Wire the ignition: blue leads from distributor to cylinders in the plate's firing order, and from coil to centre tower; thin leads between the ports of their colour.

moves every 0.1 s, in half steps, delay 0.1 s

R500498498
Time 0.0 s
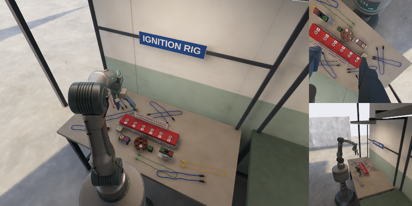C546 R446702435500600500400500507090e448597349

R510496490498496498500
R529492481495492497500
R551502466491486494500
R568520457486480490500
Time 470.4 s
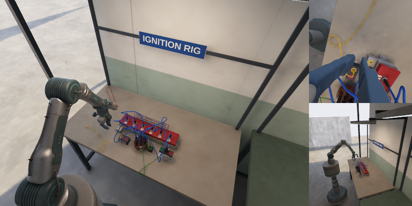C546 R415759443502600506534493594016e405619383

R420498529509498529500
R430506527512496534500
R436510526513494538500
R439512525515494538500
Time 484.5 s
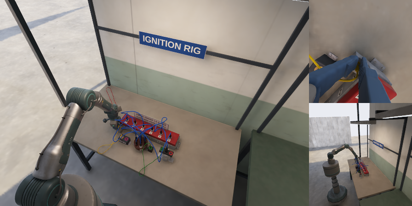C546 R429784458503599513500487599008e413643395

hold
hold
R500496500
R500498500502500500510
R500498500502500500508
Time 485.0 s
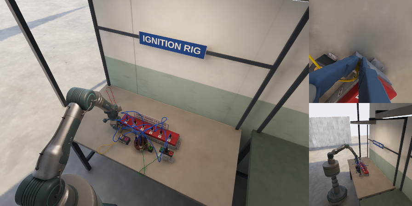C546 R429784458503599513500487599008e413643395

hold
hold
R499496496
R498488498
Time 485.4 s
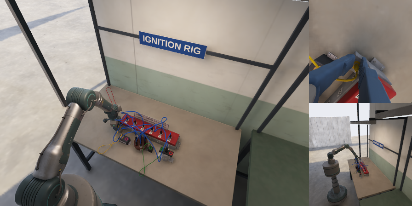C546 R429784458503599514500486599016e413643395

R496480501
R494468501
R493458497
R491442497
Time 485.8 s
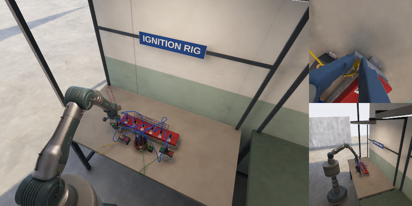C546 R428780459503599514500486599016e413641394

R491430497498498500500
R489428496492488501500
R486436490486478502500
R481448485482472503500
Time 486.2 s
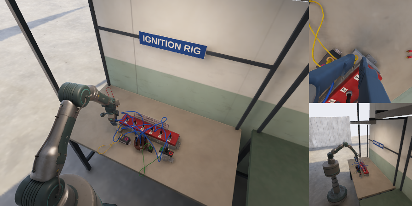C546 R426767458502599511495489599016e411632390

R476458482480468504500
R473462476480468504500
R473460474480468504500
R473460472480468504500
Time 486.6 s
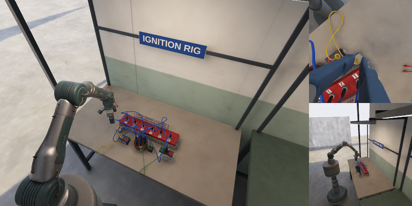C546 R422758454499600498473502596016e409628388

R473462472480468504500
R471462475480468504500
R473462474478468504500
R475464474479468506500
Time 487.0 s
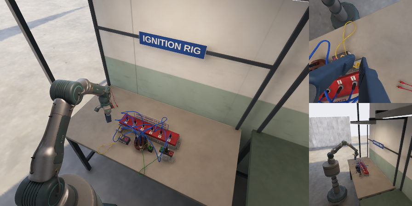C546 R416750449499599483451514586016e405626387

R475464474479470506500
R475464476481472506500
R478468478483476505500
R487480486490486502500
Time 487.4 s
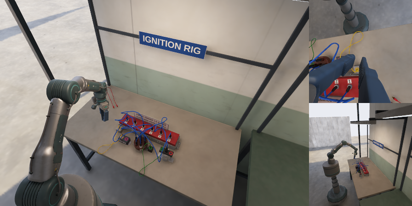C546 R411743444500595469434523571016e402625388

R497492492496494501500
hold
hold
R500498498
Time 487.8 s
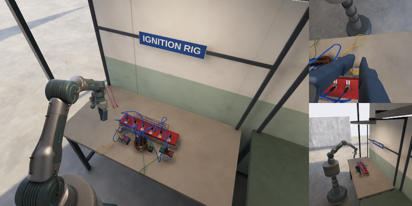C546 R410742443501594466430525567016e400625388

B504502500
B512504500
B522508501
B530511501
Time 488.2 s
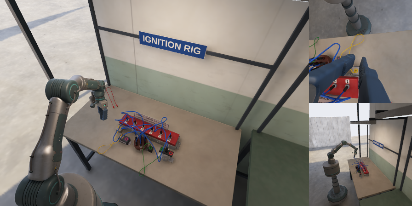C546 R409742446501594467430525567016e400626390

B538514501
B545516501
B551519501
B556521501
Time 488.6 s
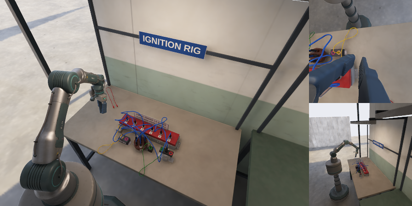C546 R404742463501594466430525567016e396626406

B560522502
B563523502
B564524502
B564524501
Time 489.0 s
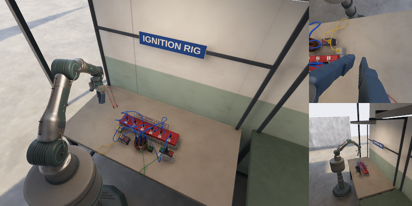C546 R397742489501594466430525567016e388626430

B563523502
B561522502
B557521502
B551519501
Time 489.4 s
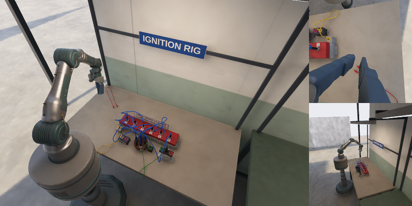C546 R388742516502594466429525566016e380625457

B545516501
B538513501
B530511501
B521508500
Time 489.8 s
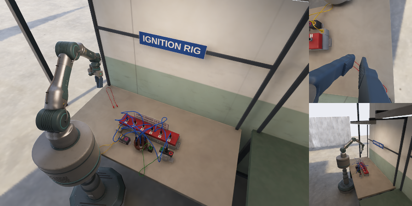C546 R383742534502594466429525566016e375625477

B513505500
hold
hold
hold
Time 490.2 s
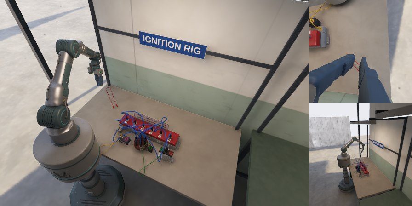C546 R381742539502594466429525566016e373625483

R509506494494490501500
R516516489487480504500
R523524484481474506500
R529526481479470506500
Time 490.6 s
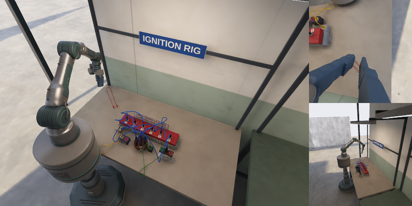C546 R384744537503592461423527558016e373628485

R531526480477468506500
R529526481477468506504
R527526481477470506500
R527526481475470507500
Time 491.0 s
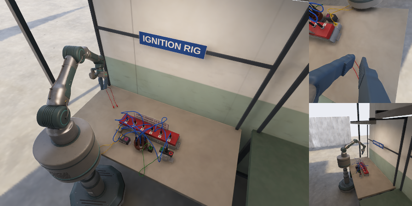C546 R390750534509585448411531534019e375638490

R531526480475470507500
R533528480475470507500
R531526478475470507500
R529524479475470507500
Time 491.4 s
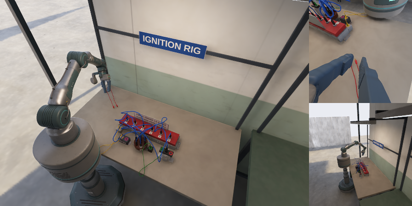C546 R397756530518575436405530509020e376650494

R529524481475470507500
R529526481475472509500
R527530481473472509500
R525532481473472509500
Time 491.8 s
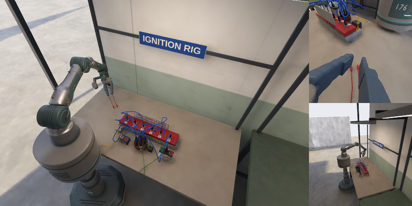C546 R403762527528564428404523484020e376662497

R519534480473472507500
R513534481473472507500
R509536482471474509500
R509538482471474509500
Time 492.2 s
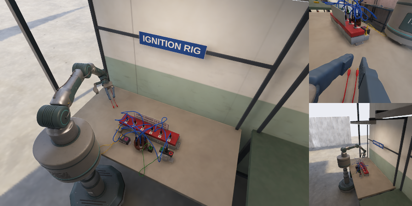C546 R406769523539551423409512461020e374675499

R511538482473476509500
R509536482475478507500
R508530486479482506500
R506524489483486505500
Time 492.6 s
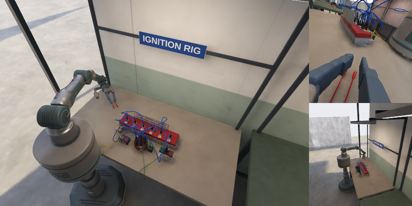C546 R408777520549538422416498446020e372689499

R505512493491492504500
R501502494496496501500
hold
hold
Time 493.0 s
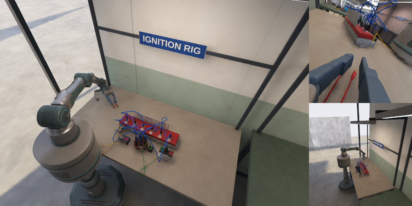C546 R409780519553534422419492442020e370695498

hold
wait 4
R495520495500502502500
R491542494500504502500
R493546493
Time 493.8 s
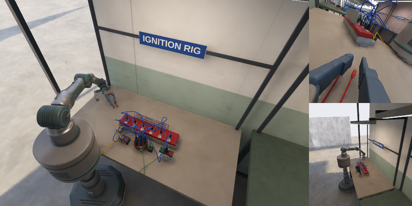C546 R408783519551535422418492443020e370697498

R497532496
R499520496
R499514496
R501510496500500500480
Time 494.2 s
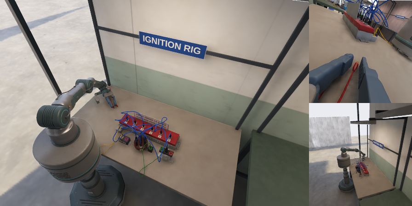C546 R407790519551535421418492443020e370708496

hold
hold
hold
hold
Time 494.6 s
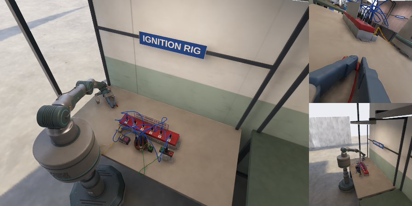C546 R408790519551534421418492444008e370711495

hold
hold
hold
hold
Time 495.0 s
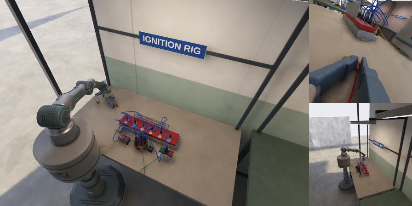C546 R408790519551534421418492444008e370711495

hold
R499472496
R499442496502500502500
R497416496510500508500
R495410493517498517500
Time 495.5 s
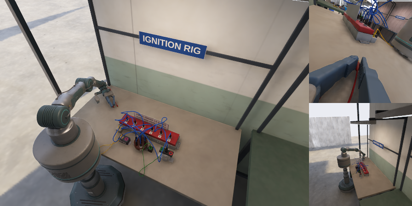C546 R408786519551535421418492443008e370702497

R490402488524498522500
R486394480527500526500
R484390477529500527500
R483388475529500527500
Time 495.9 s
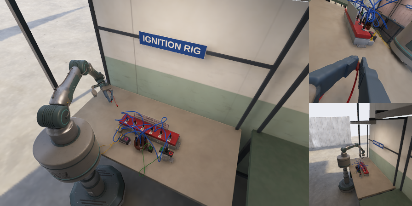C546 R406767517547553429421489440008e371663498

R484388477529500527500
R484388477529500527500
R484388479527500528500
R484388477527500528500
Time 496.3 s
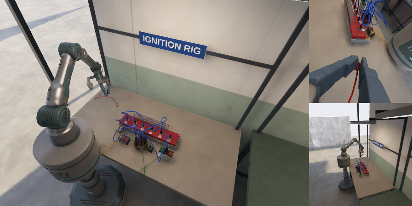C546 R403745512535574443424488437008e373627484

R482388477527498528500
R481388475529498525500
R481388473527500524500
R481388473525500524500
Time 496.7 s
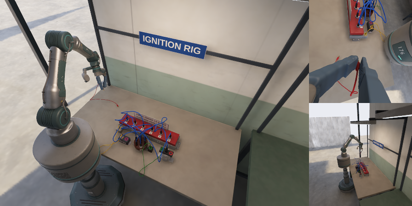C546 R399722508520590460427487433008e375602462

R483390471525498524500
R486390470525498524500
R490388467525498524500
R494388467523498524500
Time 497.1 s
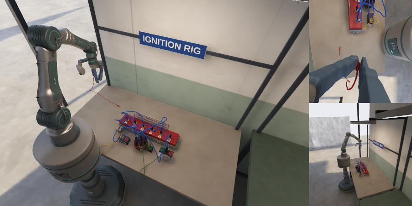C546 R396700502505598478430488430008e374587437

R498390464517500517500
R500390464510500510500
R500390464
R499390462
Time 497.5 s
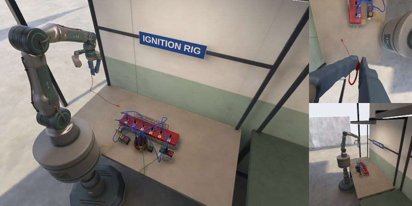C546 R395677495492599492432489427008e371580416

R499390460
R498390458
R498390458
R499390460
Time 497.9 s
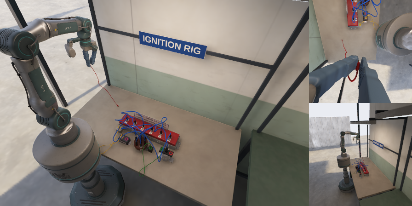C546 R395654487492599492432489427008e367579404

R495390462
R491390463
R488394466
R486396466
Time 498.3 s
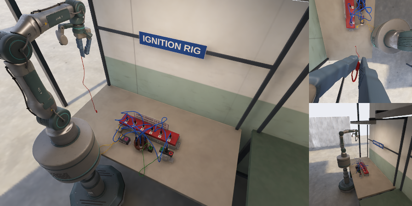C546 R394632479492599492432489427008e364579397

R487408472
R490436479
R496470491
R499492496
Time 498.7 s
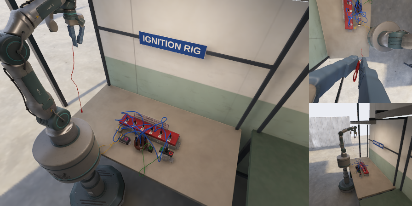C546 R392614473492599492432489427008e364579396

hold
hold
hold
hold
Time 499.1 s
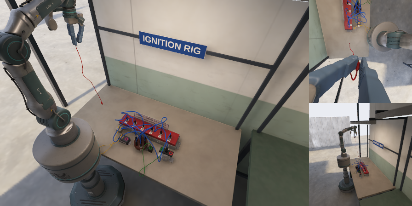C546 R392613473492599491432488427008e364579396

hold
R498500498
hold
hold
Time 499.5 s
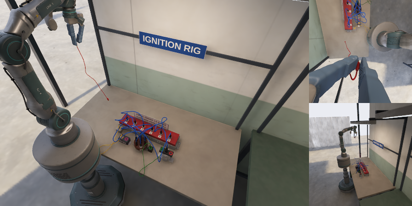C546 R392613473492599491432488427008e364579396

hold
hold
hold
hold
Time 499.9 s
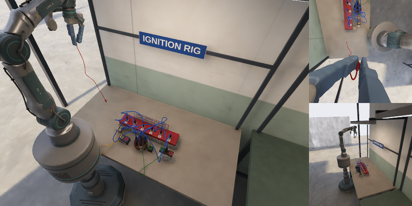C546 R391613473492599491432488427008e364579396

hold
hold
hold
hold
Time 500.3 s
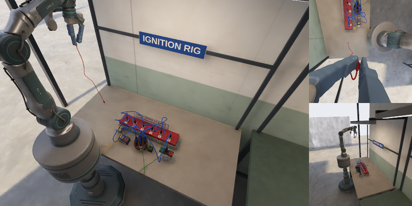C546 R391613473492599491432488427008e364579396

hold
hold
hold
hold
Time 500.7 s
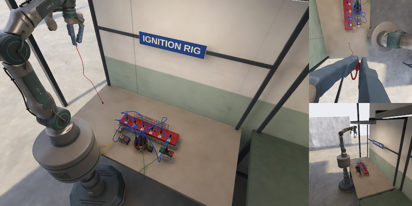C546 R391613473492599491432488427008e364579396

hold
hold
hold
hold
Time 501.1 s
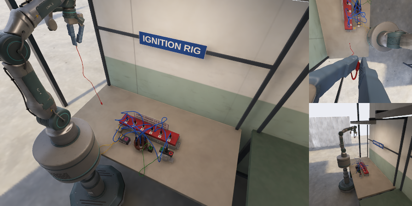C546 R391613473492599491432488427008e364579396

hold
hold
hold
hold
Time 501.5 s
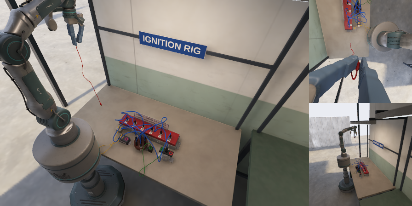C546 R391613473492599491432488427008e364579396

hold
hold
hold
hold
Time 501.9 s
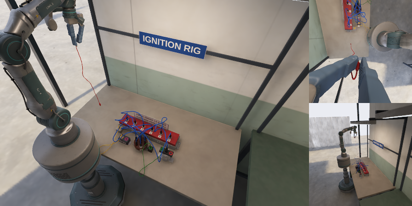C546 R391613473492599491432488427008e364579396

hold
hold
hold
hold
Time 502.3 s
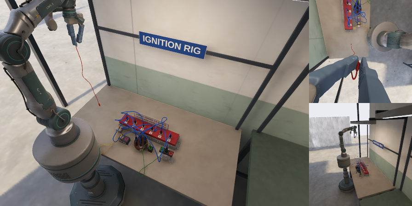C546 R391613473492599491432488427008e364579396

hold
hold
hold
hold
